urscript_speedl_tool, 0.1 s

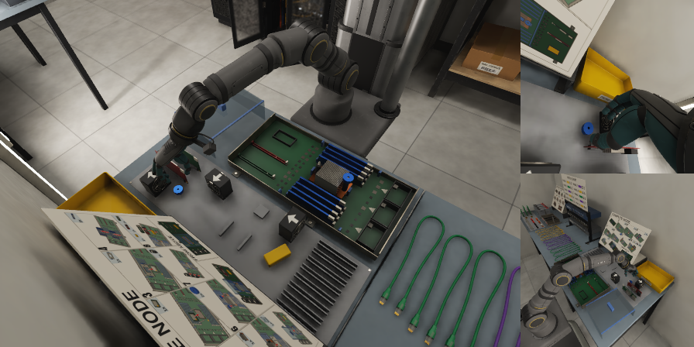R -241 599 429, 1 100 1, -93 1 -36, 38, tips 13 14 105, 18 64 105, 3 64 105. Base. Camera 684, -4 81 58, 100 5 0

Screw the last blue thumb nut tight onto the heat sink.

speedl(in_tool([-0.005, 0.015, 0.112, 0.00, 0.00, 0.00]), a=5)
rq_move(135)
set_thumb([0.000, 0.000, 0.000])
set_index([0.000, 0.000, 0.000])
set_middle([0.000, 0.000, 0.000])
set_base([0.000, 0.000, 0.00])
